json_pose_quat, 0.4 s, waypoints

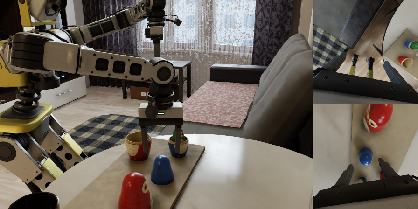R 483 -408 107, 0 0 -100, -100 2 0, 73. L 472 40 278, 0 0 -100, 0 -100 0, 110. Base. Camera 490 -1098 458, -2 95 -31, 100 1 -3
{"right": {"position": [0.483, -0.408, 0.107], "rotation": [0.000, 0.701, -0.713, -0.003], "gripper": 0.073}, "left": {"position": [0.472, 0.040, 0.278], "rotation": [0.000, 1.000, 0.000, 0.000], "gripper": 0.110}, "base": [0.000, 0.000, 0.000]}

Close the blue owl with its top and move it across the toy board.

{"right": {"position": [0.483, -0.406, 0.081], "rotation": [0.000, 0.698, -0.716, -0.003], "gripper": 0.063}}
